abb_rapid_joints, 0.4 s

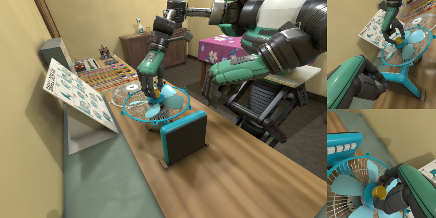R joints 107 39 -102 95 76 -53 37, 582 -76 991, 0 -1 -100, 90 44 -1, 27, tips 14 26 125, 23 68 125, 6 68 126, -10 40 66, -21 39 60. L joints 90 66 -79 110 96 -45 -8, 526 148 1036, 15 -19 -97, -63 74 -24, 0, tips 15 -40 124, 17 -52 125, 6 -44 68, -10 -41 60, -21 -40 55. Torso joints 257. Base. Camera 773 372 1246, -36 -74 -57, -87 48 -9
T_ROB_R: MoveAbsJ [107.2,39.2,-102.0,95.3,76.4,-53.3,37.0], vmax, fine, tool0;
T_ROB_R: g_MoveTo 27.1;
T_ROB_R: Set_thumb [14.5,25.8,125.1];
T_ROB_R: Set_index [23.4,67.8,125.4];
T_ROB_R: Set_middle [6.2,68.0,125.9];
T_ROB_R: Set_ring [-9.8,40.3,66.1];
T_ROB_R: Set_little [-21.1,38.8,59.9];
T_ROB_L: MoveAbsJ [90.4,66.2,-79.2,110.2,96.4,-45.0,-7.9], vmax, fine, tool0;
T_ROB_L: g_MoveTo 0.0;
T_ROB_L: Set_thumb [14.6,-40.2,123.6];
T_ROB_L: Set_index [17.4,-51.8,125.2];
T_ROB_L: Set_middle [6.3,-44.0,68.0];
T_ROB_L: Set_ring [-9.5,-40.8,60.2];
T_ROB_L: Set_little [-21.0,-39.9,54.6];
Set_torso [256.9];
Set_base [0.0,0.0,0.0];

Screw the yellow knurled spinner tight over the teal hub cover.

T_ROB_R: MoveAbsJ [108.2,36.8,-102.9,96.8,68.6,-59.8,55.9], vmax, fine, tool0;
T_ROB_R: g_MoveTo 10.6;
T_ROB_R: Set_thumb [15.5,29.5,123.3];
T_ROB_R: Set_index [23.5,63.0,124.6];
T_ROB_R: Set_middle [6.2,64.5,124.7];
T_ROB_R: Set_ring [-9.8,40.0,65.7];
T_ROB_R: Set_little [-20.8,38.9,60.0];
T_ROB_L: Set_thumb [15.2,-42.8,122.8];
T_ROB_L: Set_index [18.1,-48.8,124.2];
T_ROB_L: Set_middle [6.3,-44.1,68.0];
T_ROB_L: Set_ring [-9.6,-41.1,60.2];
T_ROB_L: Set_little [-19.9,-39.2,55.1];
